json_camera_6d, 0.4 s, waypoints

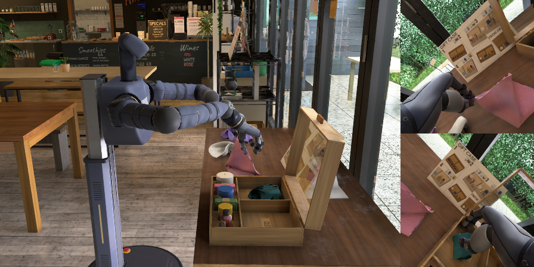R 208 71 1639, 7 95 31, 97 -13 18, 26, tips 15 26 124, 24 68 125, 6 67 125, -10 40 66, -22 40 60. L 189 6 1918, 17 94 29, -98 14 10, 0, tips 15 -37 126, 25 -48 125, 6 -54 127, -10 -43 56, -22 -41 51. Base. Camera 743, -2 -95 -30
{"right": {"position": [0.208, 0.071, 1.639], "rotation": [-0.213, -0.288, 0.934, 0.974, -0.135, 0.180], "gripper": 0.026, "thumb": [0.015, 0.026, 0.124], "index": [0.024, 0.068, 0.125], "middle": [0.006, 0.067, 0.125], "ring": [-0.010, 0.040, 0.066], "little": [-0.022, 0.040, 0.060]}, "left": {"position": [0.189, 0.006, 1.918], "rotation": [-0.054, 0.300, -0.953, -0.985, 0.143, 0.101], "gripper": 0.000, "thumb": [0.015, -0.037, 0.126], "index": [0.025, -0.048, 0.125], "middle": [0.006, -0.054, 0.127], "ring": [-0.010, -0.043, 0.056], "little": [-0.022, -0.041, 0.051]}, "base": [0.000, 0.000, 0.000]}

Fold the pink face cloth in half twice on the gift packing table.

{"right": {"position": [0.208, 0.072, 1.639], "rotation": [-0.213, -0.288, 0.934, 0.974, -0.135, 0.180], "gripper": 0.026, "thumb": [0.015, 0.026, 0.125], "index": [0.024, 0.068, 0.125], "middle": [0.007, 0.067, 0.126], "ring": [-0.010, 0.040, 0.066], "little": [-0.021, 0.040, 0.060]}, "left": {"position": [0.172, -0.002, 1.914], "rotation": [0.027, 0.301, -0.953, -0.981, 0.191, 0.033], "gripper": 0.000, "thumb": [0.017, -0.063, 0.116], "index": [0.021, -0.038, 0.121], "middle": [0.005, -0.040, 0.120], "ring": [-0.011, -0.043, 0.056], "little": [-0.021, -0.041, 0.051]}, "base": [0.000, 0.000, 0.000]}
